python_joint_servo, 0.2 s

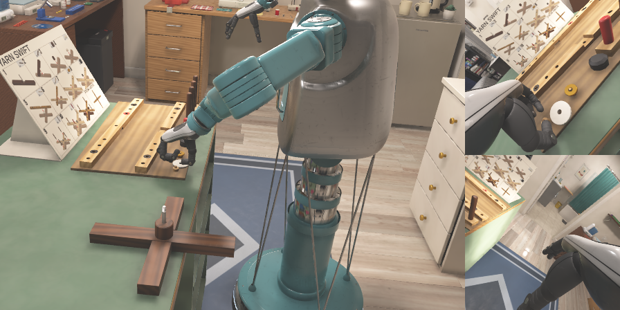R joints 46 124 -49 138 80 -34 37, 349 -419 1016, 0 0 -100, 100 0 0, 96, tips 15 -12 123, 21 106 124, 4 106 125. L joints 87 70 -120 134 15 -60 93, 393 268 822, 0 -1 -100, -100 1 0, 11, tips 18 -27 107, 18 -63 108, 6 -43 74. Torso joints 287. Base. Camera 75 1348 1436, 14 -88 -46, -98 -19 8
right.servo_j([0.802, 2.160, -0.862, 2.413, 1.405, -0.595, 0.646])
right.gripper.move(0.096)
right.move_thumb(0.015, -0.012, 0.123)
right.move_index(0.021, 0.106, 0.124)
right.move_middle(0.004, 0.106, 0.125)
left.servo_j([1.520, 1.217, -2.094, 2.345, 0.265, -1.048, 1.616])
left.gripper.move(0.011)
left.move_thumb(0.018, -0.027, 0.107)
left.move_index(0.018, -0.063, 0.108)
left.move_middle(0.006, -0.043, 0.074)
torso.move(0.287)
base.move(0.000, 0.000, 0.000)

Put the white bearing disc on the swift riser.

left.gripper.move(0.007)
left.move_thumb(0.018, -0.030, 0.107)
left.move_index(0.018, -0.059, 0.108)
left.move_middle(0.006, -0.043, 0.075)
